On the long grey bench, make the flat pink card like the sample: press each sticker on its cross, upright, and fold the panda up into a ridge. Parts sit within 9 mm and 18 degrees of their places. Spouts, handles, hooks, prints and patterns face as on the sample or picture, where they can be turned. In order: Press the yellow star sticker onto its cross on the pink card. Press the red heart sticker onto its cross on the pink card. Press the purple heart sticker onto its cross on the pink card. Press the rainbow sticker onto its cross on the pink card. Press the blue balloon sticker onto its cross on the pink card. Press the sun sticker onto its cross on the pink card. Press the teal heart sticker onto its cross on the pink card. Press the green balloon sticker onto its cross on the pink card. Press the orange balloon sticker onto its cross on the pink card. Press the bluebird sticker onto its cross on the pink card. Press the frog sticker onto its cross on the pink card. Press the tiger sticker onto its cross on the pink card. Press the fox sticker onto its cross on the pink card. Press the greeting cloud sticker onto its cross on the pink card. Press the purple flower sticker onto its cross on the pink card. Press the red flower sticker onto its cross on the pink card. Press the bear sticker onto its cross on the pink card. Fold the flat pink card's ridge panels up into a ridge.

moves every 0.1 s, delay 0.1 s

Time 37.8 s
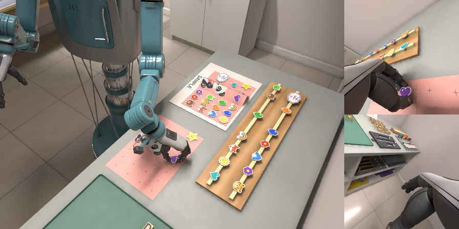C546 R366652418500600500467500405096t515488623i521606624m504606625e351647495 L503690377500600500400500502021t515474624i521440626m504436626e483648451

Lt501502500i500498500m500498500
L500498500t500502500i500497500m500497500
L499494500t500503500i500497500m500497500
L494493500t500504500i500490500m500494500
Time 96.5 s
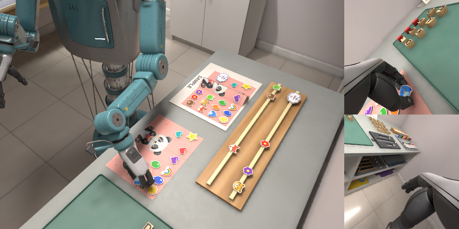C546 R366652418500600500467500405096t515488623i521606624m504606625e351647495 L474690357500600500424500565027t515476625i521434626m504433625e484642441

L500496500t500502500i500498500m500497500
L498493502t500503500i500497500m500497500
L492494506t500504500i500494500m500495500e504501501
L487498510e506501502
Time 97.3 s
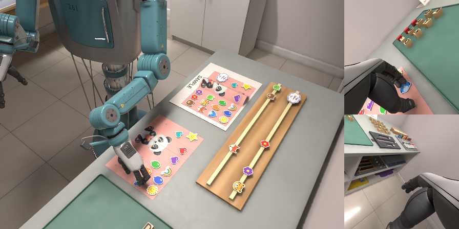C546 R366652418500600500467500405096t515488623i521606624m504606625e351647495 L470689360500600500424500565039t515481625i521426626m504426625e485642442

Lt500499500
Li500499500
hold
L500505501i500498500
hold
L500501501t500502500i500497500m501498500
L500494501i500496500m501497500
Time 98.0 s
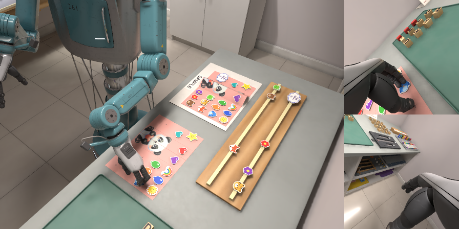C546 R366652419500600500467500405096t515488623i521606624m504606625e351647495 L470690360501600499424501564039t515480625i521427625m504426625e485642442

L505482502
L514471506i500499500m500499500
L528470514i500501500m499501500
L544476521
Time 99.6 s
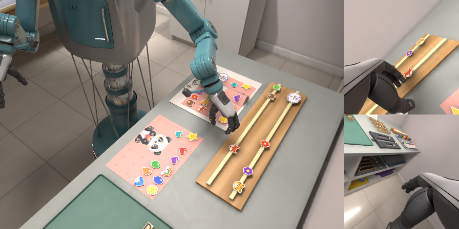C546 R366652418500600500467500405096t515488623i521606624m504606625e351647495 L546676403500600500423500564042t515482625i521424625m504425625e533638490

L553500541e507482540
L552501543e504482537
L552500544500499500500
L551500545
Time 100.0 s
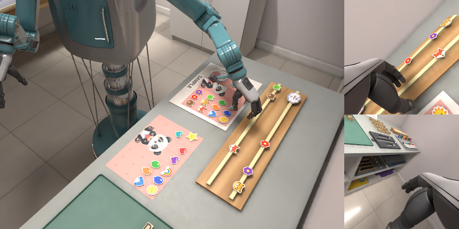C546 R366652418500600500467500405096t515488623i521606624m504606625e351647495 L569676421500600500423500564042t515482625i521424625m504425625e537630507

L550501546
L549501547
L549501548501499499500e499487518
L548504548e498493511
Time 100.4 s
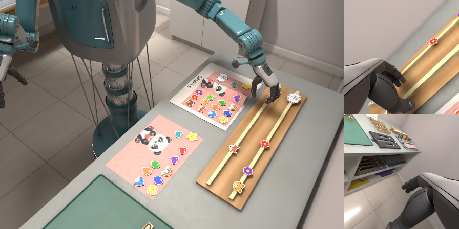C546 R366652418500600500467500405096t515488623i521606624m504606625e351647495 L590676440499600500423500564042t515482625i521424625m504425625e537621519

L546508546e496501504
L542511543e499501500
L533511534
L523509524
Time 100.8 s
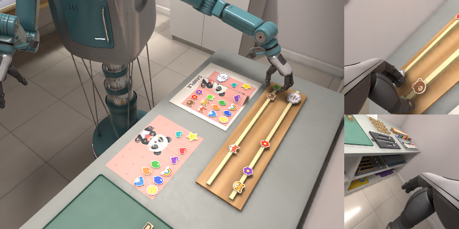C546 R366652418500600500467500405096t515488623i521606624m504606625e351647495 L609679459500600500422500563042t515482625i521424625m504425625e537620521

L513505514
L505503506
hold
hold
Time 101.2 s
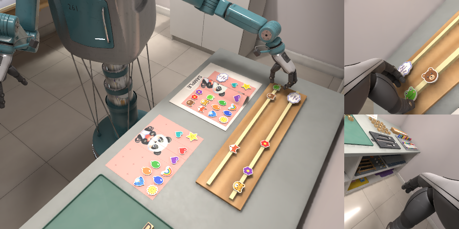C546 R366652418500600500467500405096t515488623i521606624m504606625e351647495 L614681464500600500422500563042t515482625i521424625m504425625e538619520

hold
L499506500500503500500
L499511500500505500500
L500512500499504500500
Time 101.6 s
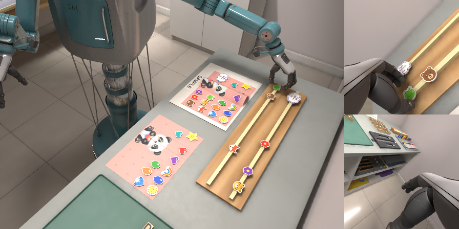C546 R366652418500600500467500405096t515488623i521606624m504606625e351647495 L614683464500600500424500565042t515482625i521424625m504425625e538619520

L500510500
L500506500
hold
hold
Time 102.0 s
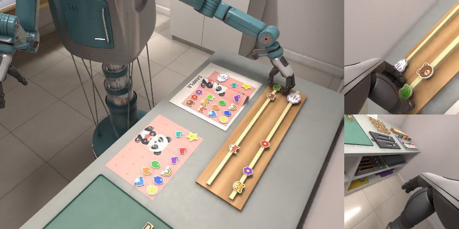C546 R366652418500600500467500405096t515488623i521606624m504606625e351647495 L614686464500600499426500567042t515482625i521424625m504425625e538621519

hold
Lt500494499i500505500m500505500
hold
Lt500494500i500505500m500505500
Li500505500m500505500
Lt500502500i500505500m500505500
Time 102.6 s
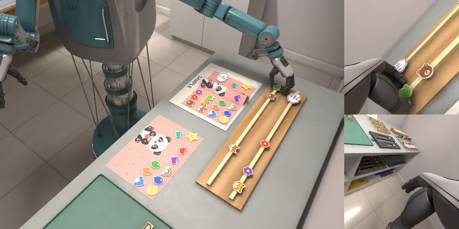C546 R366652418500600500467500405096t515488623i521606624m504606625e351647495 L614686464500600499426500567033t515477624i521429625m504429625e538621519

Li500505500m500505500
Li500505500m500505500
Li500499500m500505500
Lt500498500i500501500m501500500
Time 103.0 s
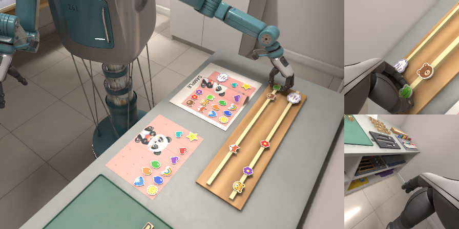C546 R366652418500600500467500405096t515488623i521606624m504606625e351647495 L614686464500600499426501567029t515478624i521434626m504435625e538621519

Lt501494499i500503499m500501499
Li500504499
L500499500t500494499i500505499m500502499
L500496500
L500492500t500497500i500503499
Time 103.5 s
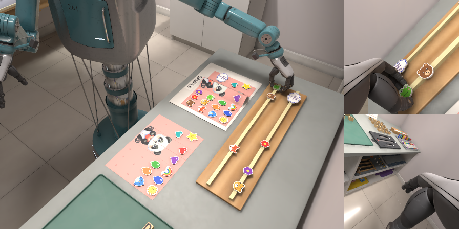C546 R366652418500600500467500405096t515488623i521606624m504606625e351647495 L614686464500600500426500567027t515476624i521434625m504435625e538621519

L495486497
L487481492
L474479484
L460483476
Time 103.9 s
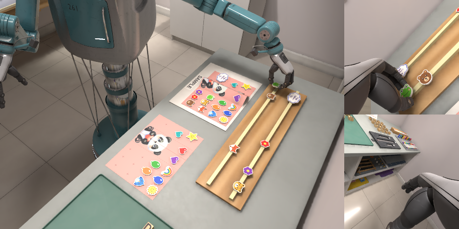C546 R366652418500600500467500405096t515488623i521606624m504606625e351647495 L610680462500600500426501567027t515477624i521435625m504435625e538619522

L450489469t500495499i500502500
L445496466500499501500
L443499465t500494499i500503500m500503500
L442500465
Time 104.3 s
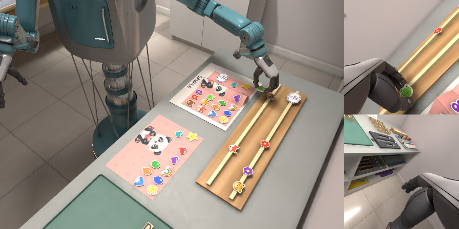C546 R366652418500600500467500405096t515488623i521606624m504606625e351647495 L589676449500600500425500566026t515476624i521435625m504435625e531622526

L442500465500500500500m500503499
L443500464
L444500464
L443500465500499501500
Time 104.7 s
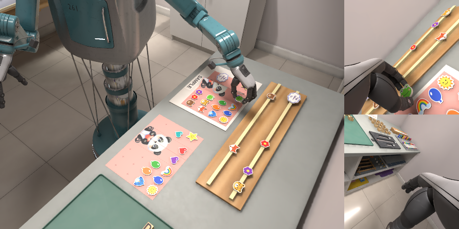C546 R366652418500600500467500405096t515488623i521606624m504606625e351647495 L564676434501600500425501566026t515476624i521435626m504435625e525632521

L443500465
L443500465
L443500465
L443500465
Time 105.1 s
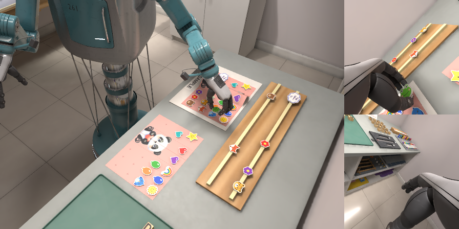C546 R366652418500600500467500405096t515488623i521606624m504606625e351647495 L540676419500600500424500565026t515476624i521435626m504436625e519643509

L443500465500499500500
L443500465
L443500465
L443500465e472509455
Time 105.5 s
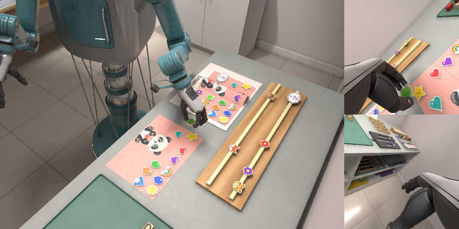C546 R366652418500600500467500405096t515488623i521606624m504606625e351647495 L515676405501600500423501564026t515477624i521435626m504436625e509651492

L443504465500500501500e470505457
L443511465e476500458
L445519467500499501500e481497462
L451527470e484495466
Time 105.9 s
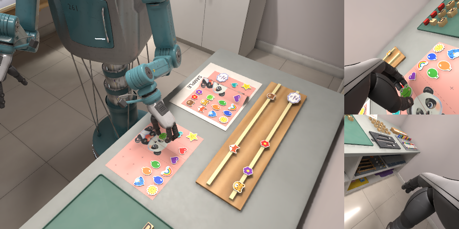C546 R366652418500600500467500405096t515488623i521606624m504606625e351647495 L491679390500600500423500564026t515477624i521435626m504436625e498653473

L460528476e485495474
L472523483e492496481
L484515491e498497488
L494507496
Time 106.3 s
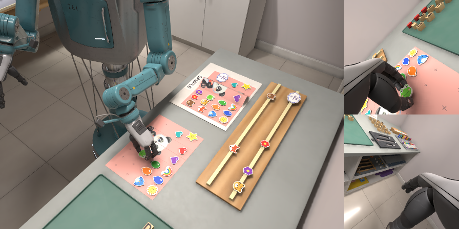C546 R366652418500600500467500405096t515488623i521606624m504606625e351647495 L476689381500600500422500563026t515477624i521435626m504436625e491651461

Lt501495499m500502499
L500500501500500500500t501496499i500502499
hold
Lm500501500
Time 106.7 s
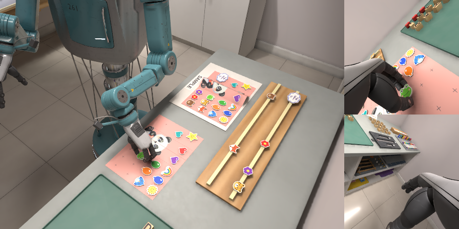C546 R366652418500600500467500405096t515488623i521606624m504606625e351647495 L475690380500600500422500563026t515477624i521435625m504436625e492651460

L501500500
L502500500
L502500501
L502500501
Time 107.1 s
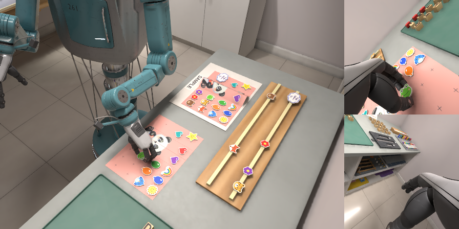C546 R366652418500600500467500405096t515488623i521606624m504606625e351647495 L475690381500600500422500563027t515477624i521435625m504435626e492651460

hold
hold
hold
L499500500500504500500t500498500i500501500
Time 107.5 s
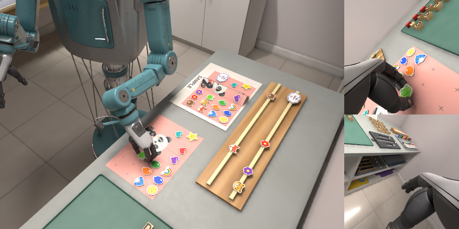C546 R366652418500600500467500405096t515488623i521606624m504606625e351647495 L476690381500600500422500563027t515477624i521435625m504435626e492651460

L499500500500507500500t500501500i500501500m500501500
L499501501500505500500i500499500m500499500
Lt500502500i500498500m500498500
L499497501t500502500i500497500m500497500
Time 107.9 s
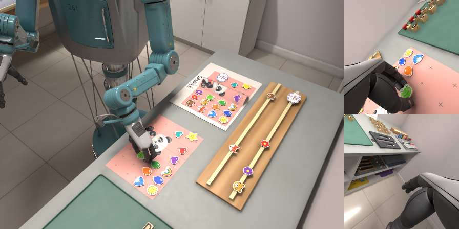C546 R366652418500600500467500405096t515488623i521606624m504606625e351647495 L475690381500600500427500568029t515478624i521434625m504435626e494651461

L498493502t500503500i500497500m500496500
L492494507t500504500i500493500m500492500
L488497511t500502500
L490502509
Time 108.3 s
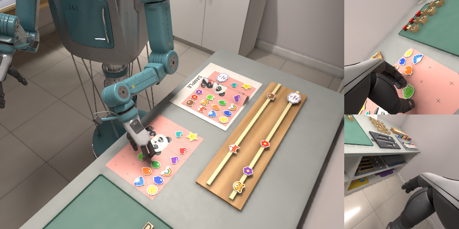C546 R366652418500600500467500405096t515488623i521606624m504606625e351647495 L473688383500600500427500568038t515481624i521429625m504428626e493652462

L495505504t500499500
L498507501
L500507500
L500505501i500499500
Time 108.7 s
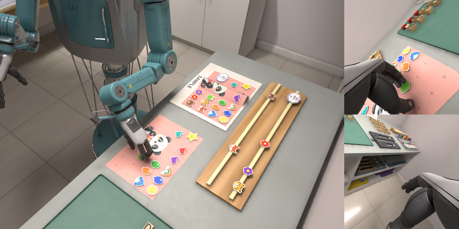C546 R366652418500600500467500405096t515488623i521606624m504606625e351647495 L471690385500600500427500568040t515481624i521426625m504426625e492652463

L500505501
hold
Lm501499500
Li500498500
L500501501t500502500i500495500m501496500
L500494501m500495501
L505483498i499495501
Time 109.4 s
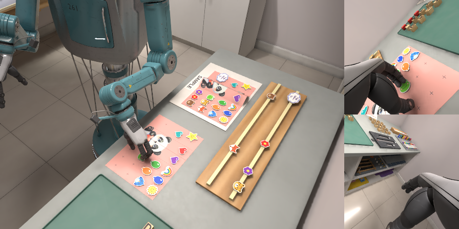C546 R366652418500600500467500405096t515488623i521606624m504606625e351647495 L471690385500600499427501568041t515481624i521425625m505425625e492652464

L514471494i500499500m500499500
L527469488i500501500m500501500e517493487
L542475481500499500500i500502500e524491485
L553485477e527489487
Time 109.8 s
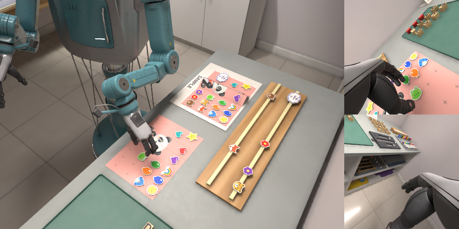C546 R366651418500600500467500405096t515488623i521606624m504606625e351647495 L477680382500600500427500568046t515483624i521422625m505422625e495651460

L558494475500499500500i500501500e527489489
L559498474500498500500e526488489
L560499474e525486488
L560499474500498500500e523485488
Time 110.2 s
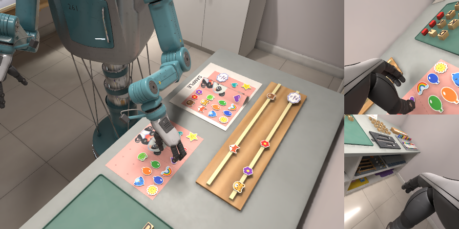C546 R366652418500600500467500405096t515488623i521606624m504606625e351647495 L501676372500600500425500566045t515483624i521423625m505423626e506646455

L560500475e521483486
L559502475499499500500
L559504474499499499500
L557507475499498499500
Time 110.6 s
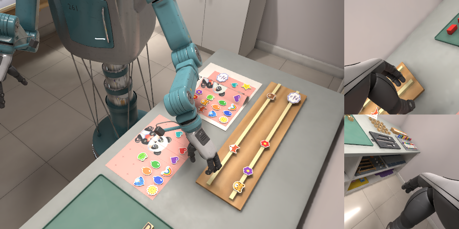C546 R366651418500600500467500405096t515488623i521606624m504606625e351647495 L526676361499600501424499565045t515483624i521423625m505423626e515639449

L552510477
L542511482
L529509488
L516506493500499500500
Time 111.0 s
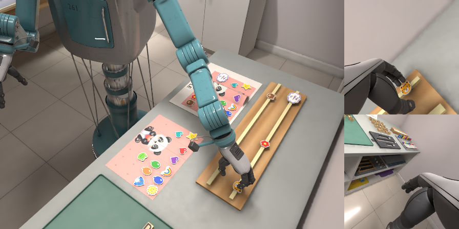C546 R366652418500600500467500405096t515488623i521606624m504606625e351647495 L548680351500600500423499564045t515483624i521423625m505423626e519630439

L506503497
hold
hold
L499506500
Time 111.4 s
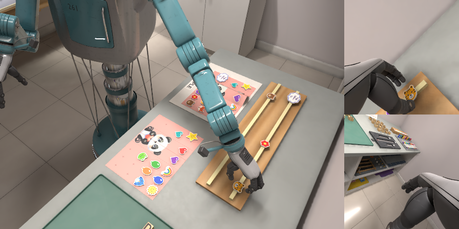C546 R366652418500600500467500405096t515488623i521606624m504606625e351647495 L552681349499600500422499563045t515483624i521423625m505423626e519627436

L499512500500500499500
L499513500
L499510500
L500506500
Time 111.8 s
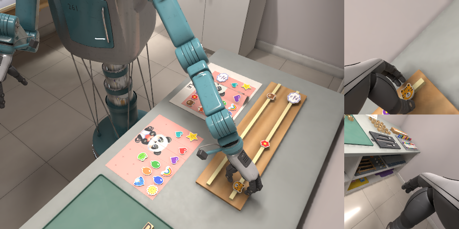C546 R366652418500600500467500405096t515488623i521606624m504606625e351647495 L552685349500600500422500563045t515483624i521423625m505423626e517627436

hold
hold
hold
Lt500496500i500505500m500505500
hold
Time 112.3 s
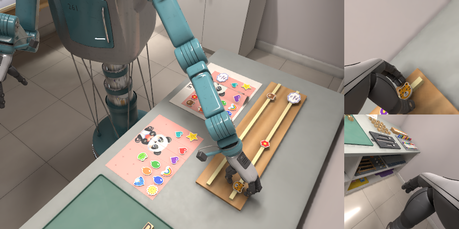C546 R366652418500600500467500405096t515488623i521606624m504606625e351647495 L552686349500600500422500563045t515483624i521423625m505423626e517627435

Lt500496500i500505500m500506500
Lt500496500i500505500m500506500
Li500505500m500506500
Lt500497500i500505500m500506500
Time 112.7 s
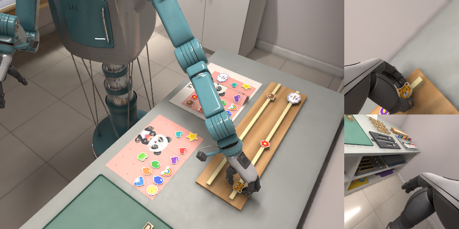C546 R366652418500600500467500405096t515488623i521606624m504606625e351647495 L552686349500600500422500563033t515478624i521430625m505430626e517627436

Lt500496500i500505500m500506500
Lt500499500i501500500m500501499
Lt500497499i500502499m500502498
Lt500495499i500503499m500502499
Li499504499
L499498500
L499496500m500503499
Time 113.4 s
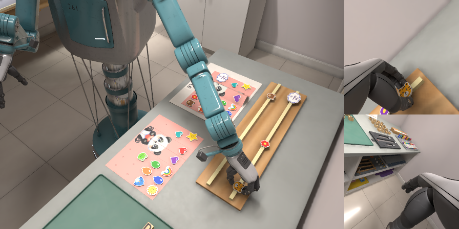C546 R366652418500600500467500405096t515488623i521606624m504606625e351647495 L552687349500600500422500563028t515476624i521433625m505433626e517627436

L500492500
L496487501
L486481504
L471479508
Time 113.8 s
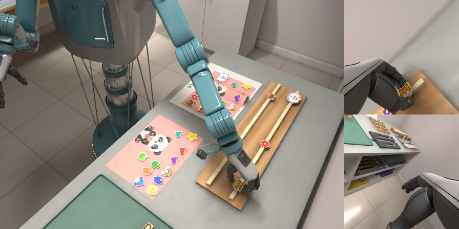C546 R366652418500600500467500405096t515488623i521606624m504606625e351647495 L551683349500600500422500563028t515476624i521433625m505434625e518628437

L456483513
L446490516
L441496517e486519515
L438499517
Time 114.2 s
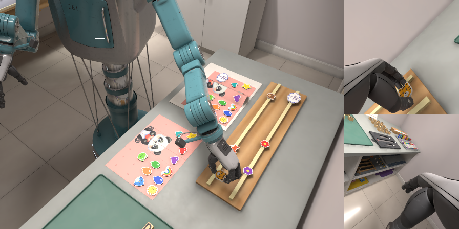C546 R366652418500600500467500405096t515488623i521606624m504606625e351647495 L534676354501600500422501563028t515476624i521433625m505434625e515635443

L437500517
L437501518
L438501518
L438504517
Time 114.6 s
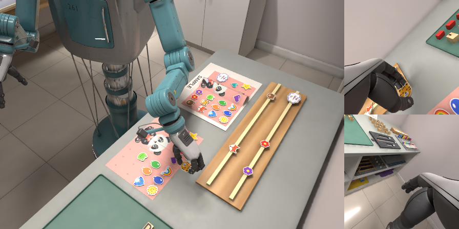C546 R366652418500600500467500405096t515488623i521606624m504606625e351647495 L508676362501600500422501563028t515476624i521433625m505434625e506642448

L438510517
L441519516e471509507
L446527515
L457528512e479505507
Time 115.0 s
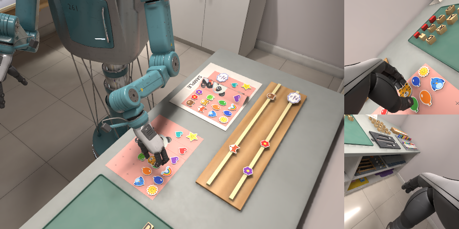C546 R366652418500600500467500405096t515488623i521606624m504606625e351647495 L482680369501600500422500563028t515476624i521433625m505434625e493647451

L469523509500501501500e490502503
L483515505e499500500
L494507502e501499499
hold
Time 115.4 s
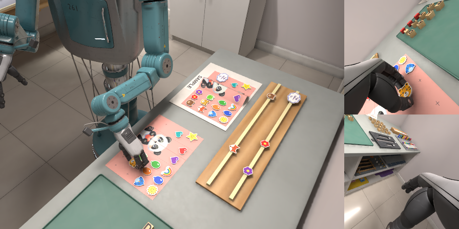C546 R366652418500600500467500405096t515488623i521606624m504606625e351647495 L468690374500600500423500563028t515476624i521433625m505434625e488648452

hold
L500500500
Lt500496500i500502500m500502500
Lt500499500i500501500m500501500
L501500500t500501500i500499500m500499500
Li500499500m500498500
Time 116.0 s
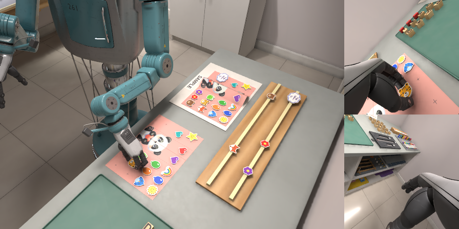C546 R366652418500600500467500405096t515488623i521606624m504606625e351647495 L468690374500600500423500563029t515477625i521433625m505434626e488648452

Lt500502500i500498500m500498500
Lt500502500i500497500m500497500
Lt500505500i500493500m500493500
Lt500503500
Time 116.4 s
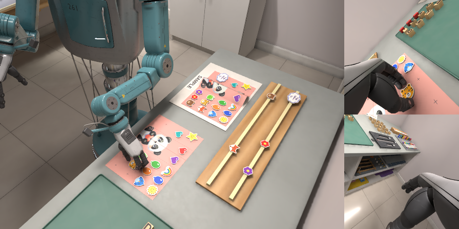C546 R366652418500600500467500405096t515488623i521606624m504606625e351647495 L468690374500600500423500563034t515479624i521430625m505431626e488648452

hold
hold
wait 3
L499496501
L497493502
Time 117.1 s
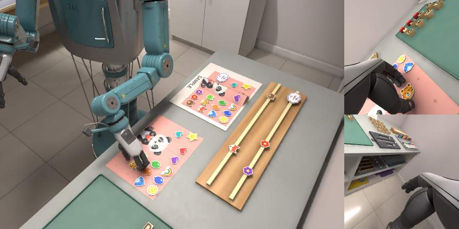C546 R366652418500600500467500405096t515488623i521606624m504606625e351647495 L468690374500600500423500563042t515482624i521425625m505425626e488648452

L491494507
L487498511
L489502509
L494506505
